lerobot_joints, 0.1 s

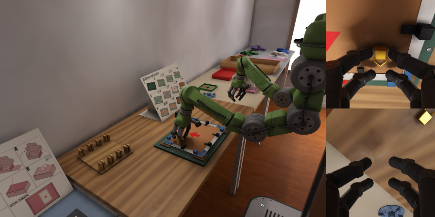R joints 14 -17 57 84 108 157 43, 461 -315 73, 12 -11 -99, 61 79 -1, 24, tips 18 -20 147, 18 20 147, -18 20 146, -18 -20 146. L joints 7 -5 54 67 134 130 37, 557 252 46, 21 1 -98, -1 100 1, 22, tips 18 18 146, 18 -19 147, -18 -15 146, -18 16 146. Torso joints 679. Base. Camera 73 1042 668, 53 -72 -44, -81 -58 -3
{"right_j1.pos": 14.5, "right_j2.pos": -16.8, "right_j3.pos": 57.2, "right_j4.pos": 84.1, "right_j5.pos": 107.7, "right_j6.pos": 156.6, "right_j7.pos": 43.0, "right_grip.pos": 19, "right_thumb_x.pos": 18.2, "right_thumb_y.pos": -20.3, "right_thumb_z.pos": 146.7, "right_index_x.pos": 18.4, "right_index_y.pos": 20.0, "right_index_z.pos": 146.9, "right_middle_x.pos": -18.4, "right_middle_y.pos": 19.7, "right_middle_z.pos": 146.5, "right_ring_x.pos": -18.4, "right_ring_y.pos": -19.7, "right_ring_z.pos": 146.4, "left_j1.pos": 7.1, "left_j2.pos": -5.3, "left_j3.pos": 54.2, "left_j4.pos": 66.6, "left_j5.pos": 134.3, "left_j6.pos": 129.7, "left_j7.pos": 37.0, "left_grip.pos": 17, "left_thumb_x.pos": 18.1, "left_thumb_y.pos": 18.2, "left_thumb_z.pos": 146.2, "left_index_x.pos": 18.4, "left_index_y.pos": -19.5, "left_index_z.pos": 146.7, "left_middle_x.pos": -18.4, "left_middle_y.pos": -14.9, "left_middle_z.pos": 145.6, "left_ring_x.pos": -18.4, "left_ring_y.pos": 15.9, "left_ring_z.pos": 146.3, "t1.pos": 678.8, "forward.pos": 0.0, "left.pos": 0.0, "turn_left.pos": 0.0}

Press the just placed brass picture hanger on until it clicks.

{"right_j1.pos": 14.5, "right_j2.pos": -16.7, "right_j3.pos": 57.1, "right_j4.pos": 84.1, "right_j5.pos": 107.7, "right_j6.pos": 156.6, "right_j7.pos": 43.0, "right_grip.pos": 19, "right_thumb_x.pos": 18.2, "right_thumb_y.pos": -20.8, "right_thumb_z.pos": 146.8, "right_index_x.pos": 18.4, "right_index_y.pos": 20.6, "right_index_z.pos": 146.6, "right_middle_x.pos": -18.4, "right_middle_y.pos": 19.4, "right_middle_z.pos": 146.5, "right_ring_x.pos": -18.4, "right_ring_y.pos": -19.2, "right_ring_z.pos": 146.5, "left_j1.pos": 7.1, "left_j2.pos": -5.3, "left_j3.pos": 54.2, "left_j4.pos": 66.5, "left_j5.pos": 134.3, "left_j6.pos": 129.7, "left_j7.pos": 37.0, "left_grip.pos": 19, "left_thumb_x.pos": 18.1, "left_thumb_y.pos": 20.0, "left_thumb_z.pos": 146.2, "left_index_x.pos": 18.4, "left_index_y.pos": -20.3, "left_index_z.pos": 146.2, "left_middle_x.pos": -18.4, "left_middle_y.pos": -19.3, "left_middle_z.pos": 146.3, "left_ring_x.pos": -18.4, "left_ring_y.pos": 19.9, "left_ring_z.pos": 146.3, "t1.pos": 678.8, "forward.pos": -0.1, "left.pos": 0.0, "turn_left.pos": 0.0}
